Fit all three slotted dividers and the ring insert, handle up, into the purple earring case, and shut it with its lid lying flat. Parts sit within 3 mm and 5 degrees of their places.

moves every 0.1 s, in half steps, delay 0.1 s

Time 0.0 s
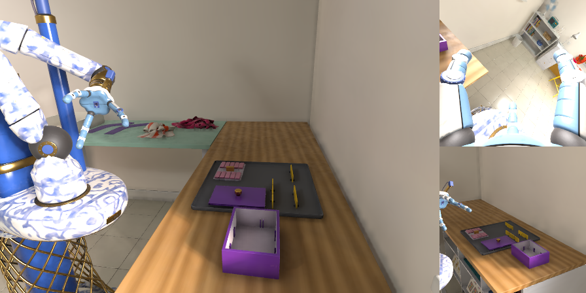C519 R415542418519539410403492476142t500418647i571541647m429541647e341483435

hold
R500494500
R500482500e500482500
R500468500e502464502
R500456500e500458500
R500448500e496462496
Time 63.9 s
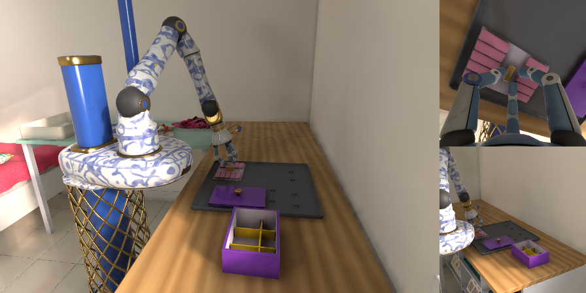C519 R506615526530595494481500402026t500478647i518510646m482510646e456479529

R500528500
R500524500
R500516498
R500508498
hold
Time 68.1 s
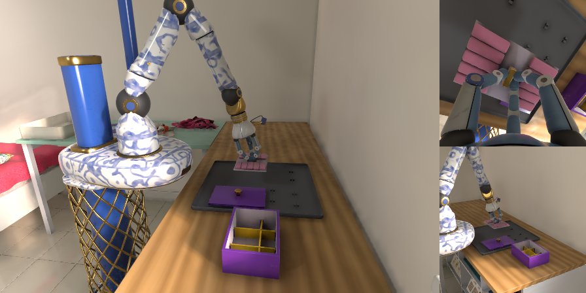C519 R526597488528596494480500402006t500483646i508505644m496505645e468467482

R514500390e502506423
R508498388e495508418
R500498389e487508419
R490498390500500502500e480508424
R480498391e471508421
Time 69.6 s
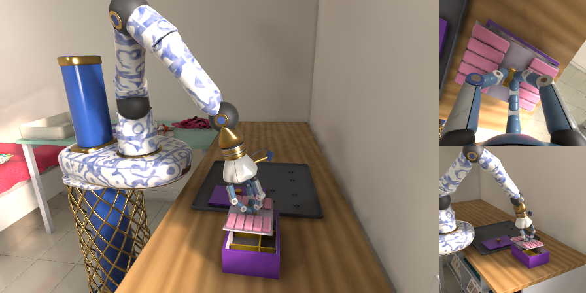C519 R514600404524597494480499402006t500483646i508505644m496505645e447479424

R500508478500502502500
hold
R502500498
hold
hold
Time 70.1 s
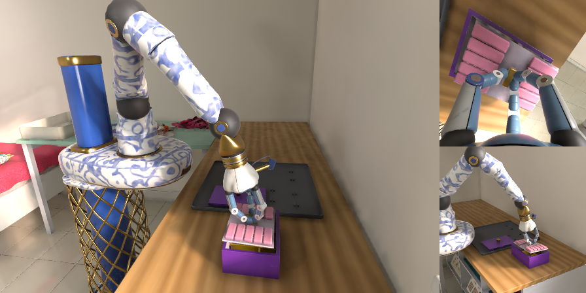C519 R514602399523597494479499402006t500483646i508505644m496505645e447482420

hold
R500500502
R501504506m512488490
R503506508
R503508508
R503508508
R503508506
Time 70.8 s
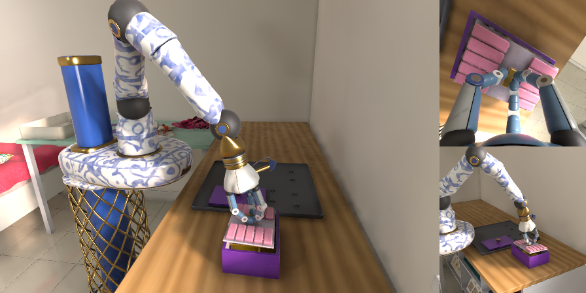C519 R514604400523597494479499402006t500483646i508505644m496505645e448483421

R502508504
R504508504
R506506503502500498500
R504506502504500496500
R500508500504500496500
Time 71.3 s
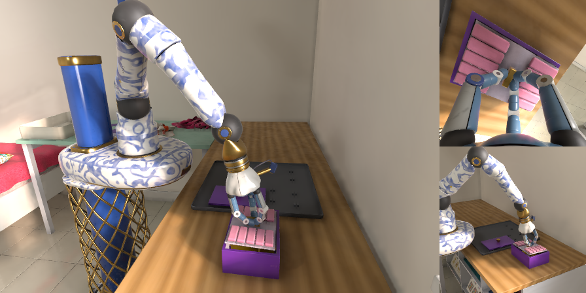C519 R516606401524597495479500402006t500483646i508505644m496505645e450484420

R498510498503498494500
R498510498503500494500
R498510498504500496500
R498510500
R498510500
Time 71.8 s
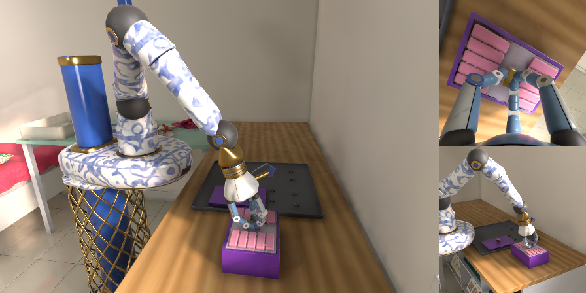C519 R516609401528596498480504402006t500483646i508505644m496505645e447487416

R500510500
R500510500
R500510500
R498510500
R498510498
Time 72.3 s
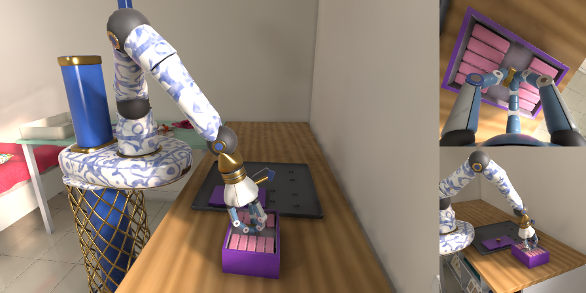C519 R515612401529596498480504402006t500483646i508505644m496505645e449489415

R500510500
R500506500
hold
hold
hold
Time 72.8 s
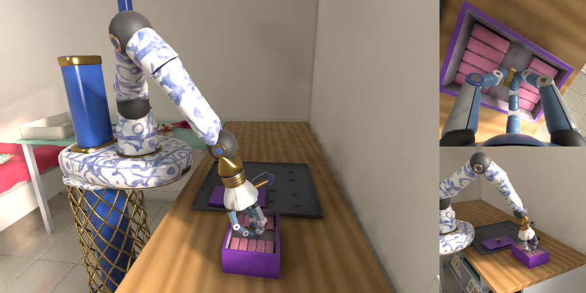C519 R515614401528596498480504402006t500482646i508505644m496505645e449490415

R500500500t500508497i494496497m506494496
Rt500501500i499500500m501500500
Rt500499500i501500500m499500500
Rt500499500i501501500m499501500
Rt500498499i502501499m498501499
Rt500498499i502501499m498501499
Rt500493499i507503501m488505500
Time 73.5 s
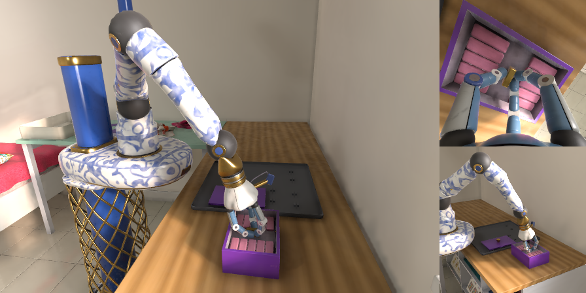C519 R515614401528596498480504402012t500480647i510507644m494507645e449490415

Rt500495500i508504502m486505501
Rt500498500i507504502
Rt500502500i505502501m494502501
R500494500i503501501m496501501
R500482500e495488509
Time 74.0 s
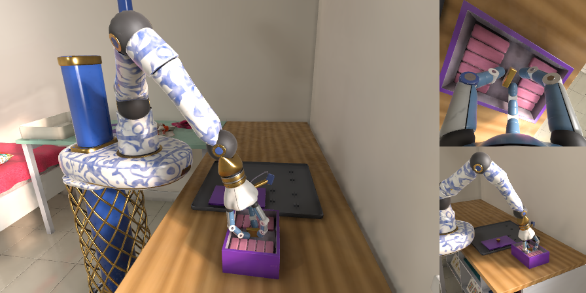C519 R515614401528596498480504402028t500476646i518511646m482511646e449490415

R500466504498498498500e490476515
R499452510496494498500e484466524
R499450524486486499500e499452544
R501462548472472497500e533438581
R504476556468464497500e557440603
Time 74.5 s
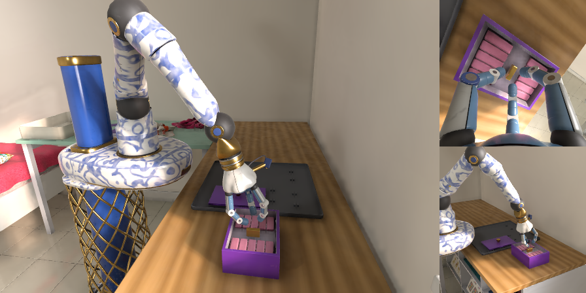C519 R515604405530595492488496401030t500477646i519511646m480511646e448482421

R503486550474466501500
R502492542478470502500
R502494540478470502500
R509492545474460505500
R515492549473448507500
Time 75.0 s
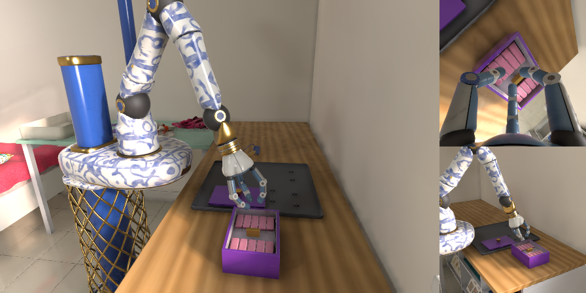C519 R516600417535592481521472406030t500477646i519511646m480511646e464471450

R515494549475442511500
R515498547477440512500
R513500545481438512500
R511502547483438514500
R505500550487440513500
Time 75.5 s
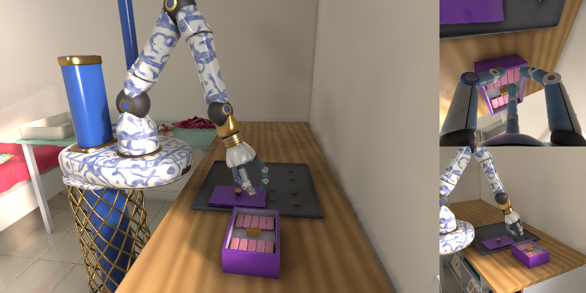C519 R520599430537591483570461441030t500477646i519511646m480511646e471470468

R502500554489440513500
R494504555491438513500
R488508562495438513500
R481514568497440512500e498500504
R474520577499444512500
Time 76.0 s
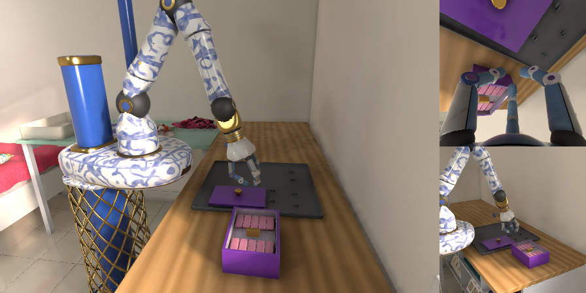C519 R520600447532595495594468495030t500477646i519511646m480511646e468468468

R473524571501452510500
R473524565501462508500
R477520553503472506500
R480518542504478504500
R485514530502484502500
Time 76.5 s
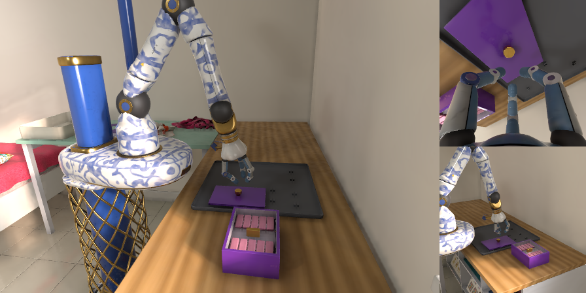C519 R513606464524597506592475531030t500477646i519511646m480511646e470469469

R492508517502492502500
R495504509
hold
R500500500500500500500
hold
hold
